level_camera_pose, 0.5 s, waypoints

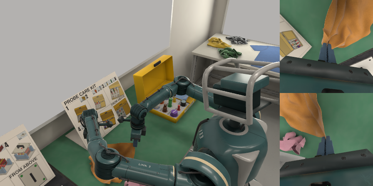R -22 847 799, -8 100 -1, 9 1 100, 2. L -219 858 790, 2 100 5, 7 5 -100, 2. Base. Camera 1753, 0 56 83, 100 0 0
R495712450492600499509501600002 L445714447502600505507505400002 B500500500

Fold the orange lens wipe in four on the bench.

R499697458486599498485500599000 L450697445504599515527513405000
